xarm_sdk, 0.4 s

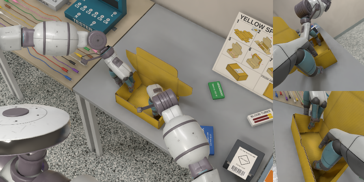R 683 -27 23, 1 0 -100, 72 69 1, 36, tips 21 21 153, 21 99 155, 9 54 92. L 678 120 48, 2 -23 -97, 1 97 -23, 17, tips 22 -34 153, 23 -86 154, 9 -55 80. Base. Camera -56 -478 1483, 44 32 -84, 59 -81 0
right.set_servo_cartesian([682.8, -27.4, 22.8, 179.6, 0.4, 133.7])
right.set_gripper_position(255)
right.move_thumb(20.6, 20.7, 152.6)
right.move_index(20.8, 99.1, 154.6)
right.move_middle(8.8, 54.4, 91.6)
left.set_servo_cartesian([678.2, 120.1, 48.4, -166.4, 1.0, 179.9])
left.set_gripper_position(119)
left.move_thumb(21.8, -33.5, 152.6)
left.move_index(22.6, -85.7, 154.1)
left.move_middle(9.0, -55.4, 79.5)
base.move(0.0, 0.0, 0.0)

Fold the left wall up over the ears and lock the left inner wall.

right.set_servo_cartesian([683.5, -28.5, 2.6, 180.2, 0.2, 133.8])
right.set_gripper_position(302)
right.move_thumb(21.1, 15.1, 152.7)
right.move_index(21.2, 100.6, 154.4)
right.move_middle(8.8, 54.4, 91.8)
left.set_servo_cartesian([678.1, 123.0, 23.6, -166.8, -0.8, 179.8])
left.set_gripper_position(129)
left.move_thumb(20.9, -30.9, 152.6)
left.move_index(22.5, -85.4, 155.4)
left.move_middle(8.0, -54.4, 94.5)
base.move(0.0, -0.1, 0.0)
